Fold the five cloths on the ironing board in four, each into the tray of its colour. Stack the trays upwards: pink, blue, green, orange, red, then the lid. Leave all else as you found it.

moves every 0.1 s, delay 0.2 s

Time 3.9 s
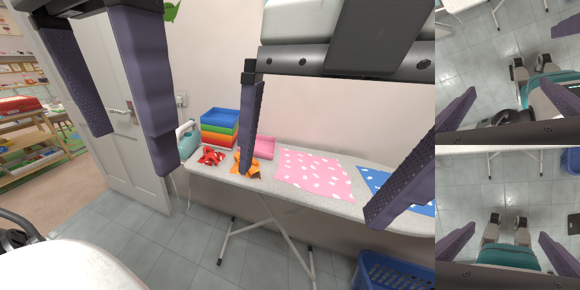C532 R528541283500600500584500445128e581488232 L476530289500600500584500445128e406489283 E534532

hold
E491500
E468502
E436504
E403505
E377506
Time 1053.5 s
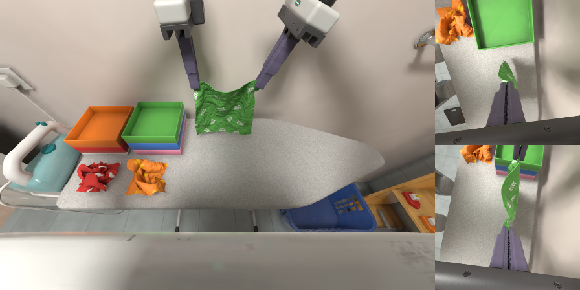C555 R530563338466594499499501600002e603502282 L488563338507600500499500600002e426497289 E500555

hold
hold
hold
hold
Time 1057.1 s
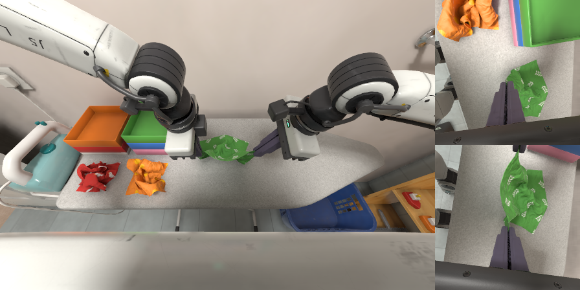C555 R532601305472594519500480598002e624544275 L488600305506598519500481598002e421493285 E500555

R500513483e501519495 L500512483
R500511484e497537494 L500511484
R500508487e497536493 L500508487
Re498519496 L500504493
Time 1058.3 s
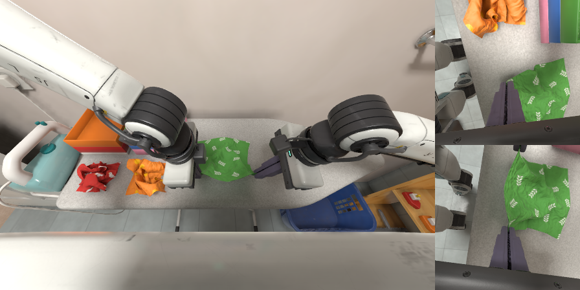C555 R533606291472596510500490599002e624559272 L488606291507599510499490599002e423495286 E500555

R500498486493500500500e487535498 L500497486492500500500
R501499492495500500500e489526498 L500498491
R501500497
hold
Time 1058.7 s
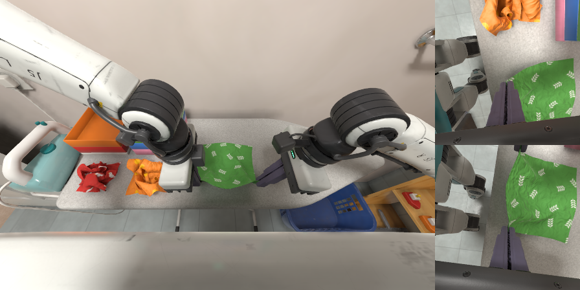C555 R533605286472596501500499600002e620569271 L488605286508600502500498600002e420496287 E500555

hold
hold
R499495508 L498496508498500501500
R499490516499500499500 L497492516497500501500
R499489522497500499500 L498490522497500500500
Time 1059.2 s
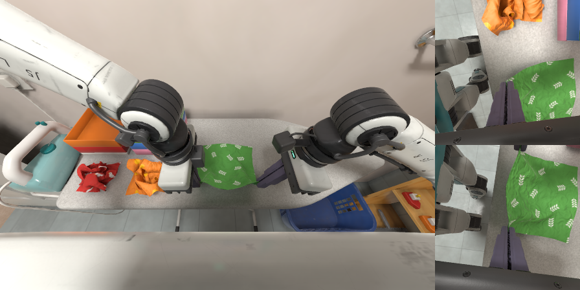C555 R533605286472596501500499600002e619569272 L488605286507600502500498600002e420497287 E500555

R500491524496500500500 L499491525497500500500e494506501
R501494526496500500500 L500494527495500500500e498509505
R500498528495500500500e492493512 L500498528494500500500
R499501530493501500500e493489513 L500501529493500500500
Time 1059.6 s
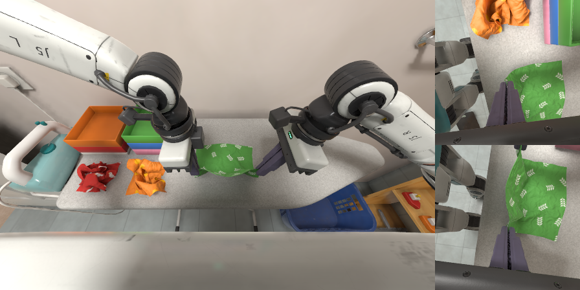C555 R533601296473596496499504600002e616567277 L487601296507600496500504600002e417500288 E500555

R500503530492501500500e491492513 L500503529493500500500
R501507528492500500500e488495513 L501508529492500500500
R500513526492500500500e489494512 L500513527491500500500
R500517524492500500500e487496512 L500517524491500500500
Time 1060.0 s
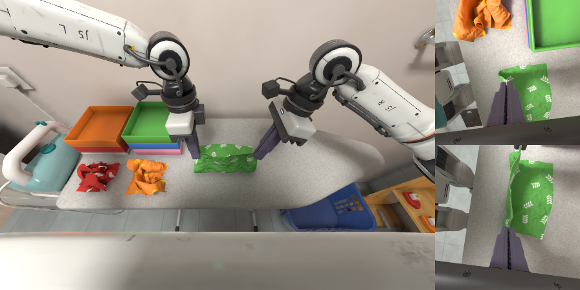C555 R533602309473595486500515599002e611564283 L487602309507599485500515599002e419509293 E500555

R500518522491500500500 L500519522492499500500
R500519519491501500500 L500520519492499501500
R500521516492501500500 L500521516492500501500
R501521512494500500500 L501521512494500500500
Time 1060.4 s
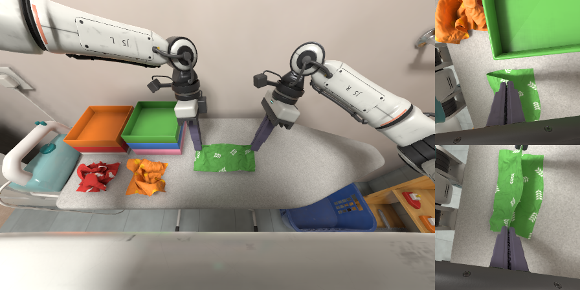C555 R533609319473592472499529596002e604564288 L487609319507596471499529596002e425520299 E500555

R500519509496500500500 L500519509496500500500
R500511505 L500511505498500500500
R500504502
hold
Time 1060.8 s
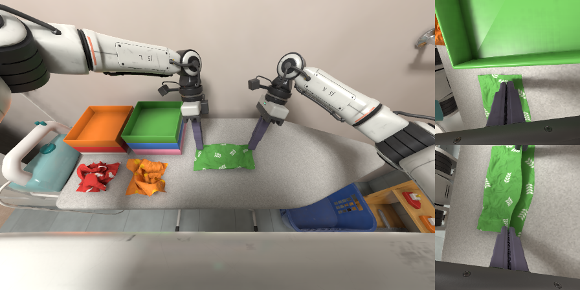C555 R533617324473589464500537593002e599566290 L487618324507592462500538593002e431529302 E500555

hold
hold
hold
hold
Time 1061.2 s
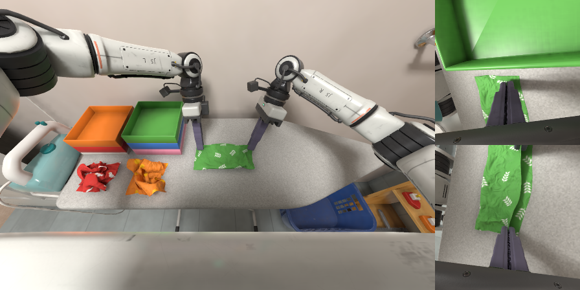C555 R533617324473589465500537593002e599566290 L487618324507593463500537593002e431529302 E500555

R500499501
hold
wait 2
R500500502499500500520 L500499503500500500520
R500500504499500500536 L500499506500500499536
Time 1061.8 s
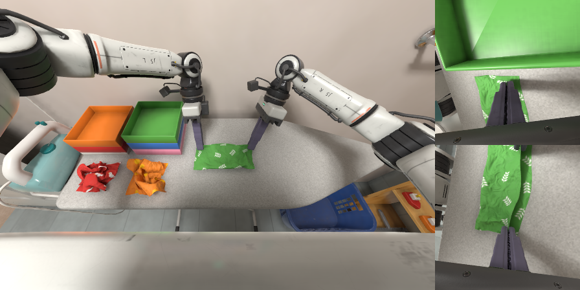C555 R533617324473589465500537593002e599566291 L487618324507593463500537593002e431529302 E500555

R499499506 L500498507
R500497507501500500534 L500496507501500500540
R500494506503500500500 L500494506502500500530
R500492504503500500500 L500492505503500500500
